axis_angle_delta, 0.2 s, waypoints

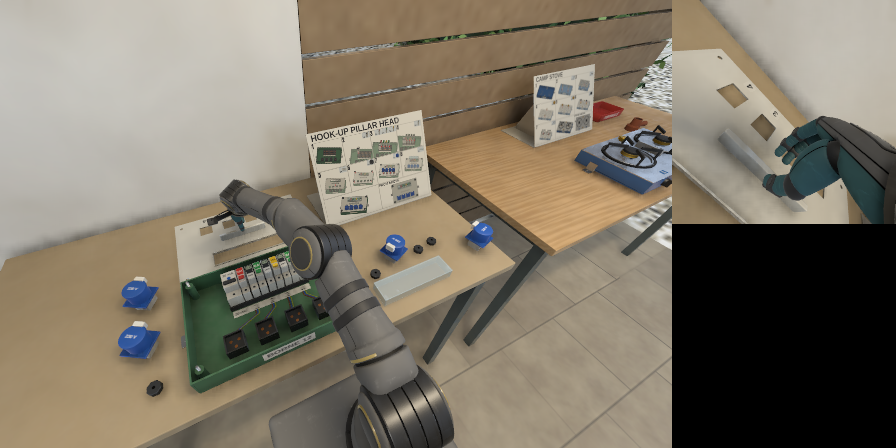R 707 125 44, 0 0 -100, 100 0 0, 24, tips 13 22 104, 18 58 105, 4 58 105. Base. Camera 14 124 663, 64 -30 -70, -43 -90 0

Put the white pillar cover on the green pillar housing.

position: 0.0 0.1 -2.5; rotation: 0.64 -0.36 -0.68 0.2; gripper: 1.6; thumb: 0.0 0.4 0.0; index: 0.0 -0.4 0.0; middle: 0.0 -0.4 0.0
base: 0.0 0.1 0.0
